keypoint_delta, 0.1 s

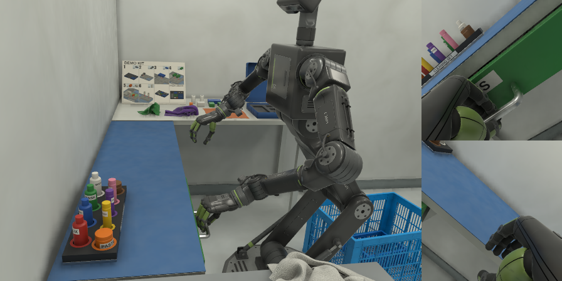R -22 463 1373, -25 96 -8, -92 -27 -30, 31, tips 15 24 124, 21 70 126, 4 70 125, -13 70 121, -28 73 109. L 0 615 971, -40 91 -6, 90 41 14, 0, tips 15 -40 123, 20 -49 123, 4 -45 123, -12 -43 120, -28 -53 109. Base. Camera 1321, 2 32 95, 100 -5 0

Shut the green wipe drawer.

R500500500504501501496499499t500500500i500500500m500500500r500500500l500500500 L489494496501501499493497498t504471486i500511495m501503498r500500500l500501500 B500500500
